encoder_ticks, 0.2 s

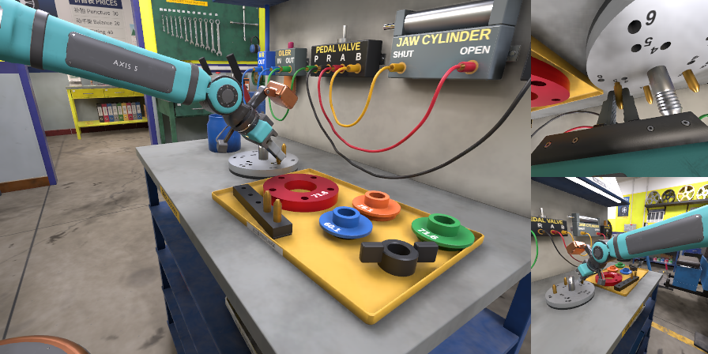R joints -9 1 107 -1 28 1, 799 118 53, 69 11 -71, -15 99 1, 12. Camera 503 -564 262, 33 88 -34, 93 -36 0
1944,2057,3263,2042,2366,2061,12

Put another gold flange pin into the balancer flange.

1945,2064,3270,2050,2358,2053,0
